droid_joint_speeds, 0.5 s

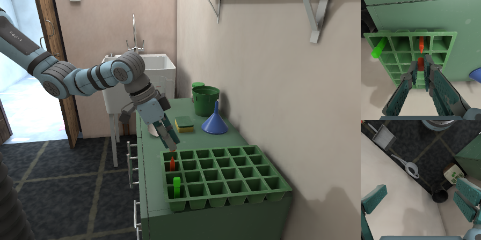R joints 70 0 45 0 -115 0, 553 -212 251, 0 0 -100, 0 100 0, 120. L joints 37 22 73 5 -90 32, 529 424 133, 32 28 -91, -66 75 0, 12. Torso joints 413. Camera 854 -14 472, -50 75 -44, 83 56 1

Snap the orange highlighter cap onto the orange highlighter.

[0.00, 0.00, 0.00, 0.00, 0.00, 0.00, 0.00, -0.05, -0.02, -0.12, -0.01, 0.16, 0.01, 1.00, 0.000]
